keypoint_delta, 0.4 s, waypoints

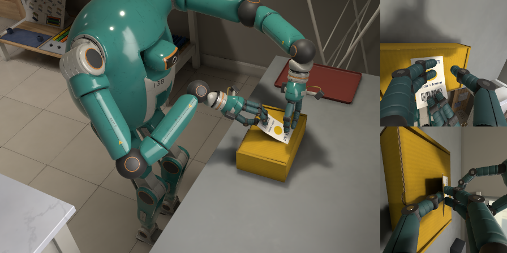R 160 911 993, 85 52 -8, 49 -84 -22, 0, tips 0 -7 144, 12 7 146, -12 6 146. L 233 895 945, -16 93 -34, -41 -37 -83, 26, tips 0 22 145, 12 -21 146, -12 -21 147. Base. Camera 1835, -6 68 73, 100 8 0

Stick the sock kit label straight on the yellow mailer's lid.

R508499496487516506490518504t500510495i500491496m500492496 L499501500499498496502501503t500500500i500500500m500500500 B500500500
